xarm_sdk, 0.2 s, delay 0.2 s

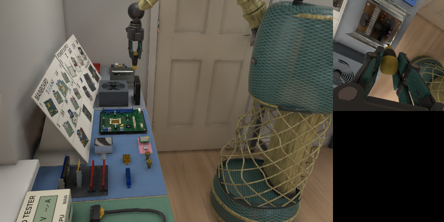R 800 -206 198, 0 -1 -100, -96 -27 0, 29. Base. Camera 808 1332 638, -12 -88 -45, -99 10 7
arm.set_servo_cartesian([800.0, -206.0, 198.3, 179.9, -0.8, -74.1])
arm.set_gripper_position(217)
base.move(0.0, 0.0, 0.0)

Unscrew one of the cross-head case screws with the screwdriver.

arm.set_servo_cartesian([801.3, -208.5, 193.0, 179.9, 0.3, -21.3])
arm.set_gripper_position(0)
base.move(0.1, 0.0, 0.0)
